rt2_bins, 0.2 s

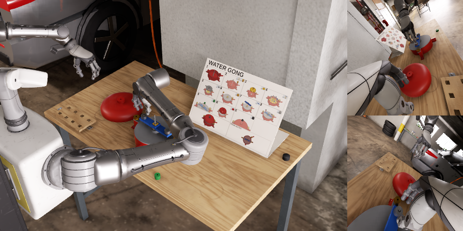R 617 48 139, 2 0 -100, 15 99 0, 40, tips 14 23 134, 26 79 136, 6 79 136, -11 43 71. L 607 402 176, 0 0 -100, -49 87 0, 46, tips 13 -19 134, 26 -81 135, 7 -82 136, -11 -43 71. Base. Camera -378 -1061 1273, 57 54 -62, 66 -75 -3

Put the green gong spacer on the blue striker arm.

0 112 105 139 128 128 139 157 128 128 128 128 128 128 128 128 128 128 128 128 128 128 128 128 128 128 141 128 128 128 128 128 128 128 128 128 128 128 128 128 128 128
